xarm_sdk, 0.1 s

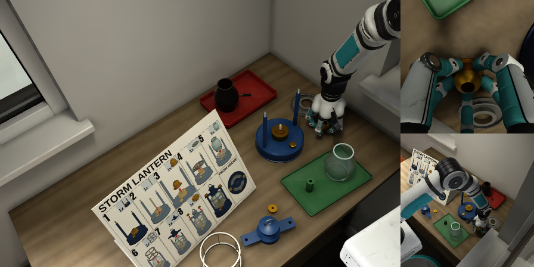R 571 -138 20, 0 0 -100, 99 13 0, 34, tips 0 -24 146, 24 -7 146, 15 21 147, -15 20 146, -23 -7 146. Base. Camera 8 520 1065, 58 -22 -78, -49 -86 -12
arm.set_servo_cartesian([571.0, -137.9, 19.6, 180.0, -0.3, 97.7])
arm.set_gripper_position(182)
arm.move_thumb(0.0, -24.1, 146.2)
arm.move_index(23.9, -7.4, 146.2)
arm.move_middle(15.0, 20.7, 146.6)
arm.move_ring(-15.1, 20.2, 146.4)
arm.move_little(-23.2, -7.5, 146.4)
base.move(0.0, 0.0, 0.0)

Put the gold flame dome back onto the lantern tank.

arm.set_servo_cartesian([570.0, -137.1, 46.5, 180.0, -0.2, 97.7])
arm.set_gripper_position(104)
arm.move_thumb(0.0, -15.1, 142.1)
arm.move_index(11.5, -3.7, 140.4)
arm.move_middle(6.8, 9.6, 140.4)
arm.move_ring(-7.6, 9.3, 140.4)
arm.move_little(-10.1, -3.6, 140.2)
base.move(0.2, 0.0, 0.0)
